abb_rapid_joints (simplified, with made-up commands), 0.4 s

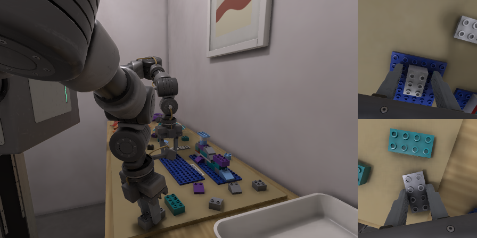R joints 104 38 -124 126 -54 -13 -53, 447 -226 34, 15 15 -98, 71 -70 0, 30. L joints 100 21 -115 104 -67 4 100, 502 167 40, 0 0 -100, 95 32 0, 50. Torso joints 658. Base. Camera 486 -653 361, 7 98 -20, 100 -7 -1
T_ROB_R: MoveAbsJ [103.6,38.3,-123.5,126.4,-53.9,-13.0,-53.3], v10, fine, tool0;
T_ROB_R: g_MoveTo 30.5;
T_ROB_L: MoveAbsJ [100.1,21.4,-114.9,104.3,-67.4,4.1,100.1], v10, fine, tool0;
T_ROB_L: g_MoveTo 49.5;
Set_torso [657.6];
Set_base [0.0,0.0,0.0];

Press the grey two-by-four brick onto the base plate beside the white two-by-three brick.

T_ROB_R: MoveAbsJ [104.8,38.2,-123.0,127.1,-54.6,-12.0,-52.2], v20, fine, tool0;
T_ROB_R: g_MoveTo 0.3;
T_ROB_L: MoveAbsJ [101.1,21.8,-114.4,105.3,-68.0,4.9,100.6], v10, fine, tool0;
